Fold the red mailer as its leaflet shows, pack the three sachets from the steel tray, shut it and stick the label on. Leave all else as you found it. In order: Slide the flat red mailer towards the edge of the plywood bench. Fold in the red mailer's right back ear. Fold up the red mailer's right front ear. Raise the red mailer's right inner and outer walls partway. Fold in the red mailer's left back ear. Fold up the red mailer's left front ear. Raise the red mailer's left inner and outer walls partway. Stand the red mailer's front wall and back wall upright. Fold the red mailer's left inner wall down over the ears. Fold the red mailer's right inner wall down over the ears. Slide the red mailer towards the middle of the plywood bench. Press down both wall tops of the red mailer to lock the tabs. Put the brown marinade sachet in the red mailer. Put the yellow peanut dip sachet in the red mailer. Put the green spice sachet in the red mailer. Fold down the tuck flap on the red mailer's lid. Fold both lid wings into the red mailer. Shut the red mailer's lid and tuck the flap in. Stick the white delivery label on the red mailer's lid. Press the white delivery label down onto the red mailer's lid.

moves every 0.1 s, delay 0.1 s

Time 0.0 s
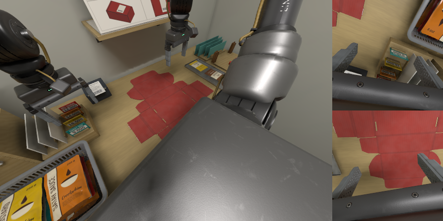C554 R513574382500600500434500425110e567489353 L428574304500600500434500425110e425476241 E451554

hold
R500498500 L500498500
R500494500e500494500 L500494500e500494500
R500487500e500487500 L500487500e500487500
R500480499e500480500 L500480499e500480500
R500475499e500477499 L500475499e500477499
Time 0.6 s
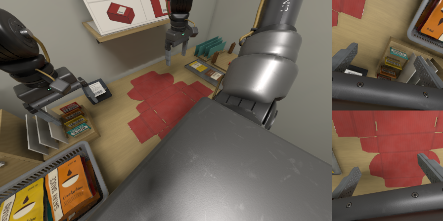C554 R513574382500600500434500425110e567487352 L428574304500600500434500425110e425475241 E451554

R500472499e500475498 L500472499e501475498
R500474500e500476499 L500475500e501476499
R500475500e500476499 L499475500e500476499
R500477500e500477500 L500477500e500477500
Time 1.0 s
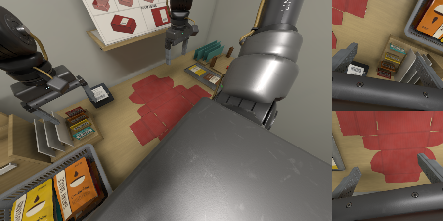C554 R513572382500600500434500425110e567487352 L428572304500600500434500425110e426474241 E451554

R500477500e500477500 L500476500e500477500
R500479500e500478501 L500479500e500478501
R500478500e500478501 L500478500e500478501
R500478500e500478500 L500479499e500478500
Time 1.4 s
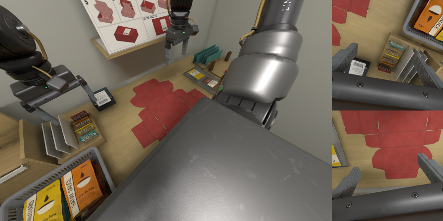C554 R514572382500600500434500425110e567487352 L428572304500600500434500425110e426474241 E451554

R500478500e500478500 L500478499e500478500
R500477499e500477500 L500477500e500477500
R500477499e500477500 L500476500e500477500
R500477499e500477500 L500477500e500478500
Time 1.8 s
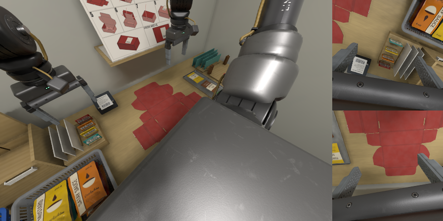C554 R514572382500600500434500425110e567487352 L428572304500600500434500425110e426474241 E451554

R500478500e500478500 L500478499e500478500
R500479500e500478501 L499480500e499478501
R500483500e500480503 L499484500e498480503
R500489500e500487503 L500490500e498486503
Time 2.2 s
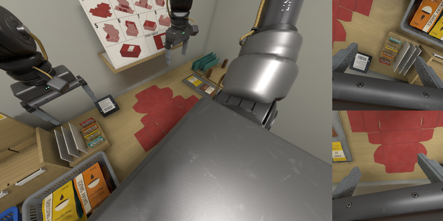C554 R514573382500600500434500425110e567487352 L428573304500600500434500425110e425475241 E451554

Re500495501
hold
hold
hold
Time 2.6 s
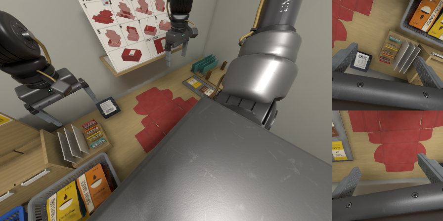C554 R514574382500600500434500425110e567489353 L428574304500600500434500425110e425476241 E451554

hold
hold
B497500504
B490500513
B482500525
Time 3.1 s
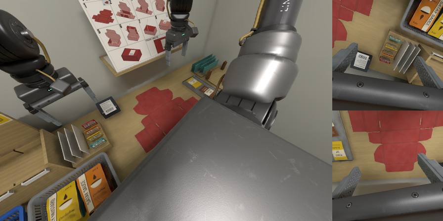C554 R514574382500600500434500425110e567489352 L428574304500600500434500425110e426476240 E451554

R500498496 L501498496 B474499536
B467499546
L500498495 B460498554
R500499498 B454497561
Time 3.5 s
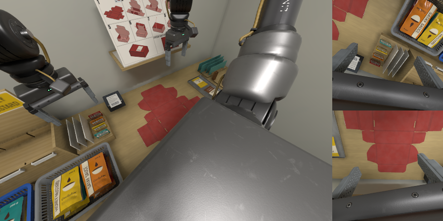C554 R513574382500600500434500425110e566489352 L428574304500600500434500425110e427476238 E451554

B449497569
B446496572
R501499499 B443496576
B441496578
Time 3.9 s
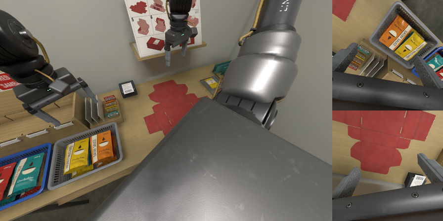C554 R513574382500600500434500425110e566489352 L428574304500600500434500425110e427476236 E451554

B441496577
L501499499 B443496577
B445496574
B448496570
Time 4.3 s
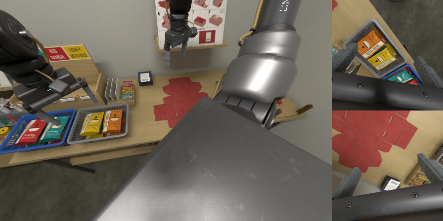C554 R513574382500600500434500425110e565489353 L428574304500600500434500425110e427476237 E451554

B452497563
B457497556
R501500501 B464498547
L500501502 B471498538
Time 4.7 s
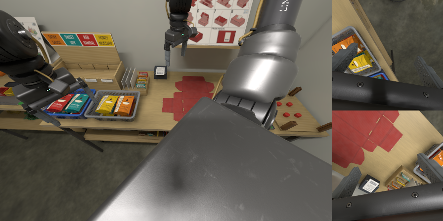C554 R513574382500600500434500425110e566489353 L428574304500600500434500425110e426476239 E451554

R500501503 B479499527
R500502503 L499501504 B487499517
R501502503 B494499506
R500501502 L500501503 B492499495
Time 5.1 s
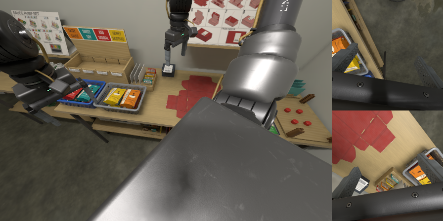C554 R513574383500600500434500425110e567489353 L428574304500600500434500425110e425476242 E451554

B482499481
B469500466
R508497495 L507496495 B457501450
B447502440
